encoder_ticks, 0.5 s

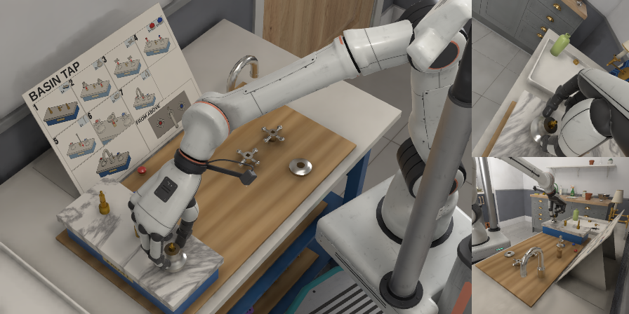R joints -63 5 112 25 44 -73, 224 530 132, -1 -1 -100, -17 99 -1, 16, tips 13 41 176, 31 92 178, 9 64 99, -14 59 88, -31 58 79. Torso joints 412. Camera -523 920 1352, 54 -39 -75, -58 -82 1
1337,2110,3326,2335,2548,1218,16,13,41,176,31,92,178,9,64,99,-14,59,88,-31,58,79,412

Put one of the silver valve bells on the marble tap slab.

1336,2111,3325,2334,2548,1219,0,15,62,175,33,69,174,9,64,98,-14,59,88,-30,58,79,412
